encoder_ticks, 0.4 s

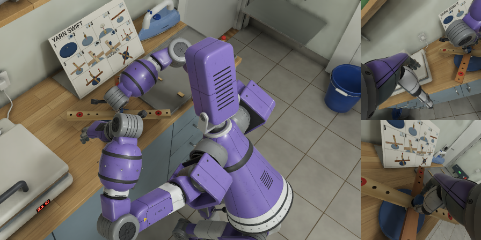R joints 148 2 -108 85 94 -105 141, 517 8 131, 0 0 -100, 42 -91 0, 17, tips 15 25 124, 15 69 125, 7 44 63, -10 43 56. L joints 152 72 -60 120 100 -111 50, 375 280 336, 0 0 -100, -100 0 0, 96, tips 15 12 123, 21 -106 124, 4 -106 125, -13 -107 122. Torso joints 342. Base. Camera -130 843 1465, 25 -55 -80, -86 -50 8
3728,2065,816,3021,3122,848,3653,17,15,25,124,15,69,125,7,44,63,-10,43,56,3779,2864,1360,3418,3185,788,2617,96,15,12,123,21,-106,124,4,-106,125,-13,-107,122,342,0,0,2048

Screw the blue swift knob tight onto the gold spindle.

3740,2143,832,3161,3013,943,3488,22,15,22,124,15,73,125,7,44,63,-10,42,56,3780,2862,1360,3418,3186,788,2618,96,15,12,123,21,-106,124,4,-106,125,-13,-107,122,342,0,0,2048
